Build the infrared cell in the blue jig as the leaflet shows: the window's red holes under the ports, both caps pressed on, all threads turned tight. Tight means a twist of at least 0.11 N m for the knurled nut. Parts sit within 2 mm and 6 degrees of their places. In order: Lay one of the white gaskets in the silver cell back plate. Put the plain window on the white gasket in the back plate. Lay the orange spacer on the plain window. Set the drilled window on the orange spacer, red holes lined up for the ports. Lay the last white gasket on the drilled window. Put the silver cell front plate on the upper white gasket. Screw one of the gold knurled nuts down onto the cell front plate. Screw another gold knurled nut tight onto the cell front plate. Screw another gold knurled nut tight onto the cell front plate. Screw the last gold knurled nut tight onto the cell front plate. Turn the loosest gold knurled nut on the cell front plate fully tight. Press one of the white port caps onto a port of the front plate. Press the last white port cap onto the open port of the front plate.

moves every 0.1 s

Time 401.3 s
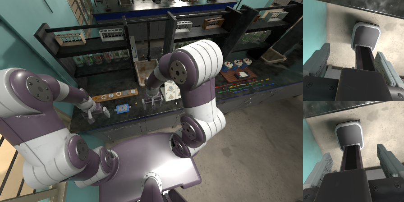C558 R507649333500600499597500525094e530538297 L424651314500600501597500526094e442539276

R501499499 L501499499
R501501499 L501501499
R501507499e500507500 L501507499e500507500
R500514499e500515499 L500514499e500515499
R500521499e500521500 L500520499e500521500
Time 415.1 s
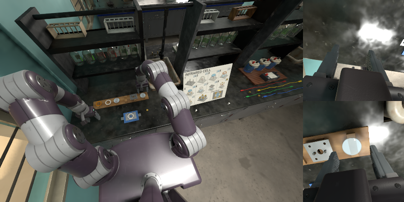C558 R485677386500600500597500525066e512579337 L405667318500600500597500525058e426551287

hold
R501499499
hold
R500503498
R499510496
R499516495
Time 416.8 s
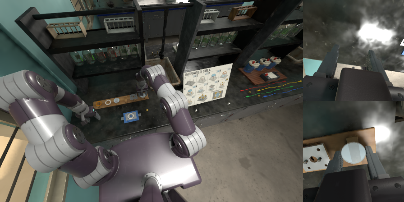C558 R485688384500600500597500525049e510585339 L405667318500600500597500525058e426551287

hold
R501495499500500500496
R501487499
R500478497
R498470493
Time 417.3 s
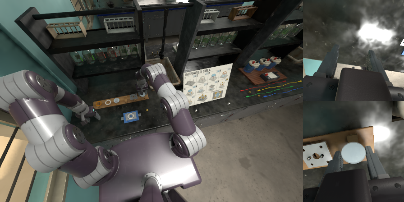C558 R485683384499600500597500525049e511582337 L405667318500600500597500525058e426551287

R493473481
R485484464
R479495450
R477500444
R476502442
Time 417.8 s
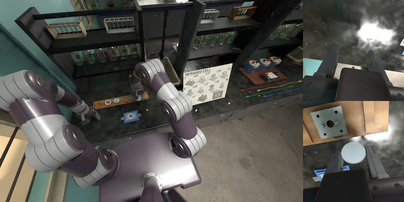C558 R477676365500600501597500525049e506569326 L405667318500600500597500525058e426551288

R476502442
R477502443
R479502446
R483502455
R488502468
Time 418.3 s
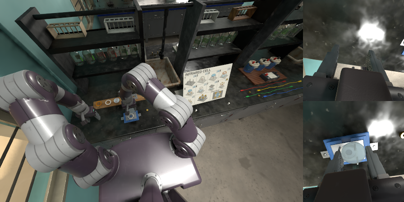C558 R466678338500600501597499525049e497565312 L405667318500600500597500525058e427551288

R493501482
R498500492
hold
hold
hold
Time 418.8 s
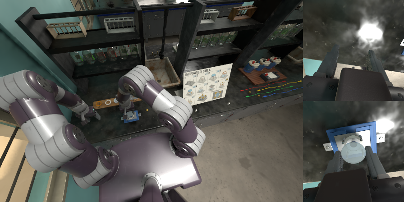C558 R464678333500600500597500525049e496564310 L405667318500600500597500525058e427551288

R501503499
R502508499
R502510499
R501510499500500501500
R501510499
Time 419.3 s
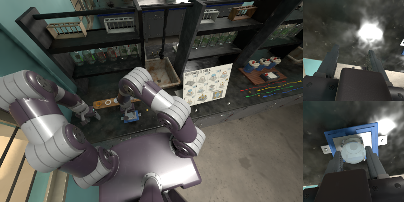C558 R464683333500600500597500525049e494567311 L405667318500600500597500525058e427551288

R502510499
R501510499
R501510499
R501508499
R501504500
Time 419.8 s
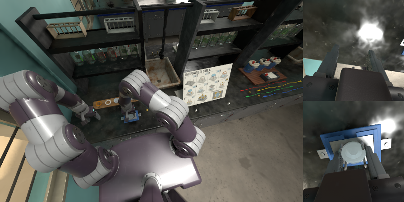C558 R464688333500600500597500525049e493571312 L405667318500600500597500525058e427551288

R501501500
hold
hold
R501499499500500500510 L499501508500500500508
R501498499500500500509 L495504519
R501492500 L490509535
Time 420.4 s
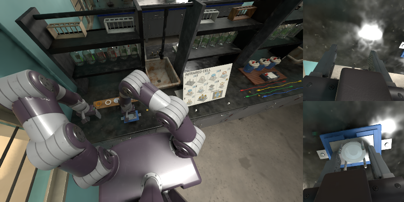C558 R464688333500600500597500525058e492572313 L404668322500600500597500525066e426553291

R501484500 L485513548
R503474500 L483515557
R508468500 L483515560
R524472500 L483515558
R542480500 L484514554
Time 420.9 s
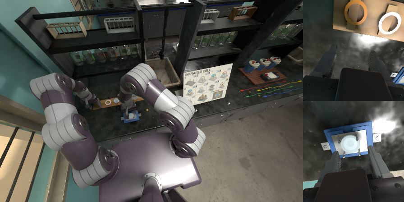C558 R468676333499600500597501525058e499561310 L395676350501600499597500525066e420571307

R555487500 L488511542
R560491501 L493507527
R562492501 L497502513
R563492500 L499499503501499501500
R563492501
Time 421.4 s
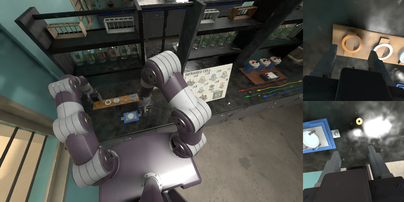C558 R498671334498600500597502525058e517551311 L391680363500600499597500525066e418583313

R563492501e534487506 L501499499e500501500
R560493501500500498500e533489505
R554494501
R541495500
R527496500
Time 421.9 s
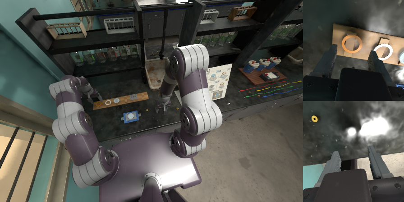C558 R525669336498600500597502525058e533547312 L391680363500600500597500526066e418584313

R514498499
hold
hold
hold
hold
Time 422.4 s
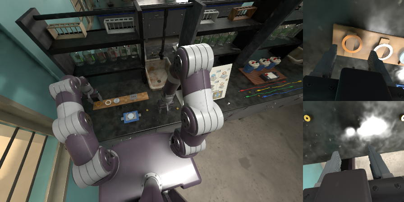C558 R529668336500600500597501525058e535546312 L391680363500600500597500526066e418584313

L500505499
L499512500
L498515500
L498515499
L499514499
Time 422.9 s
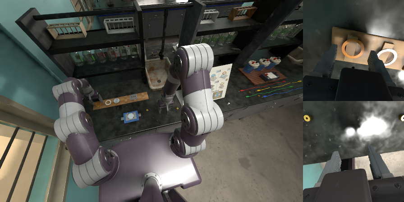C558 R529668336500600500597500525058e535546312 L390686363500600499597500526066e417588314

L501511499
L501506499
hold
hold
hold
L501499499501500500479
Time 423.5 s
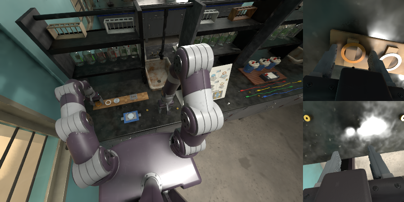C558 R529668336500600500597500525058e535546312 L390690363500600500597500526066e417591315

L501497500
L501489500
L502480499
L509473495
L519471491500500500495
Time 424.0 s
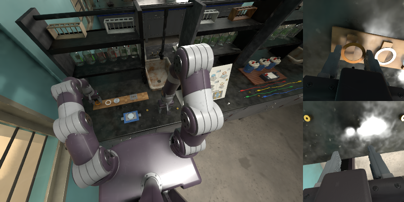C558 R529668336500600500597500525058e535546312 L391683362500600501597500526049e418584313

L537480485
L554493478
R501499500 L563500474
L564501473499501499500
L564502473
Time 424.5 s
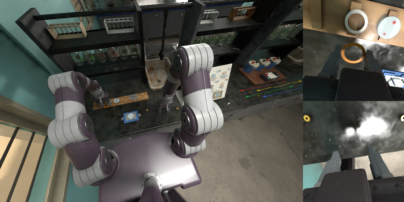C558 R528668336500600500597500525058e535546312 L417679353499600501597501525049e432569309

L564502473
L564502473
L563502474
L561502475
L557502476
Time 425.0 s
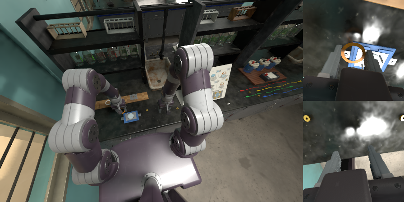C558 R528668336500600500597500525058e535546312 L450680340499600501597500525049e452562306

L544501481
L528501487
L513500493499500500500
L504500497
hold
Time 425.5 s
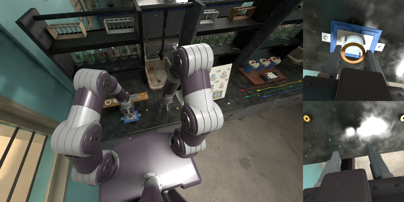C558 R528668336500600500597500525058e535546312 L464681335499600500597501525049e460561304

hold
L500499499
hold
hold
R499500499
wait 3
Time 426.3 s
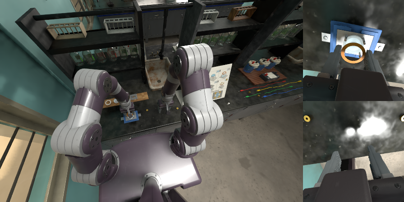C558 R528668336500600500597500525058e535547312 L464681335500600500597500525049e460561304

L500502499
L500505500
L500509500
L500511499
L500512499501500499500
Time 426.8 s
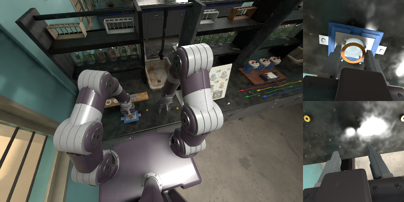C558 R528668336500600500597500525058e535547312 L464685335500600500597500525049e460564306

R500499498 L500512499
L499509499
L499505499
L500502499
hold
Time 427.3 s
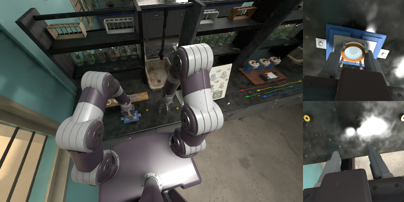C558 R528668336500600500597500525058e535546312 L464689335500600500597500525049e460567308

hold
hold
L500499499500500500510
R500498499 L500498499500500500509
L500490499
L499480500500501500500
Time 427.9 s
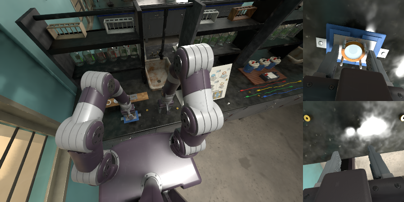C558 R528668336500600500597500525058e535546312 L464687335500600500597500525058e460566307

L494472505500502500500
L486471513500504500508
L472483528500507500500
L459497541500511500500
R499500500500500499500 L453504548500513500500
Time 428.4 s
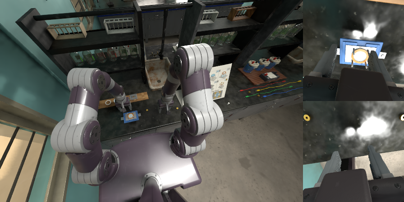C558 R528668336499600500597501525058e535546313 L453678346501600500599499514066e452563308

L452505549500513500500
R500499499 L453505547500512501500
L456504543501512501500
L466503533501509501500
L478502522501506501500
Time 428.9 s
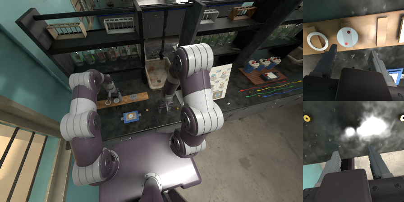C558 R528668336500600500597500525058e535546312 L430680368501600499600499493066e440577317

L489501511
hold
hold
L501499499501500500500
hold
